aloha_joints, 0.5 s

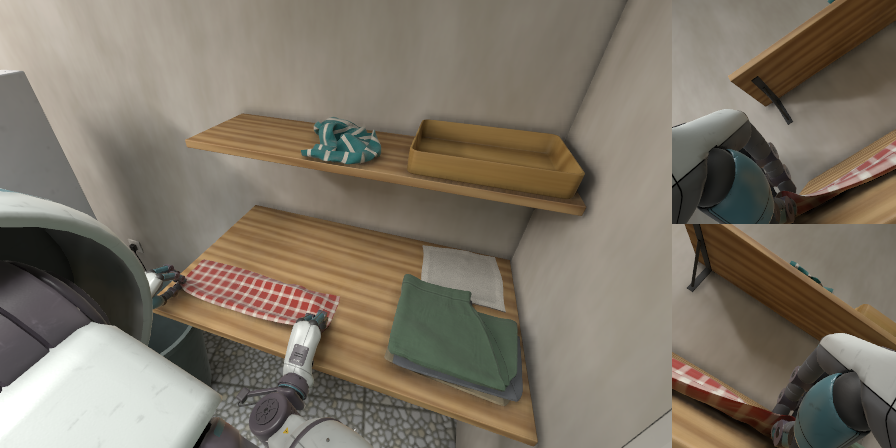R joints 20 61 -62 122 -75 -67 117, 502 -247 811, 81 1 -58, 58 -1 81, 0, tips 22 51 151, 29 70 154, 6 69 153. L joints 30 57 -73 122 -73 -72 112, 506 195 812, 82 -1 -58, -58 0 -82, 0, tips 22 -51 151, 29 -70 154, 6 -70 153. Torso joints 502. Base. Camera 24 -452 1504, 78 26 -57, 33 -94 2
[0.521, 0.993, -1.275, 2.132, -1.274, -1.264, 1.952, 0.00, 0.022, -0.051, 0.151, 0.029, -0.070, 0.154, 0.006, -0.070, 0.153, 0.354, 1.066, -1.081, 2.129, -1.314, -1.166, 2.037, 0.00, 0.022, 0.051, 0.151, 0.029, 0.070, 0.154, 0.006, 0.069, 0.153, 0.502, 0.000, 0.000, 0.000]

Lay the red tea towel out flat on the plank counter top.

[0.515, 0.991, -1.277, 2.126, -1.293, -1.272, 1.959, 0.00, 0.022, -0.053, 0.151, 0.030, -0.066, 0.153, 0.006, -0.069, 0.154, 0.349, 1.064, -1.084, 2.125, -1.328, -1.172, 2.044, 0.00, 0.022, 0.054, 0.151, 0.029, 0.066, 0.152, 0.006, 0.070, 0.153, 0.502, 0.000, 0.000, 0.000]
